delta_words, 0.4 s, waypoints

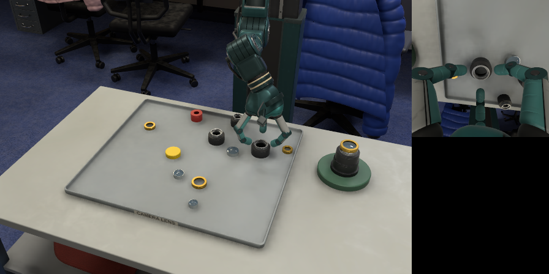R 136 706 926, 0 100 0, -77 0 64, 57, tips 0 -36 142, 32 18 143, -32 18 143. Base. Camera 755, -1 60 80, 100 1 0

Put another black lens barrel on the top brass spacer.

R right 1 down 25 away 2 close 5t500503496i497498495m503498495 B500500500
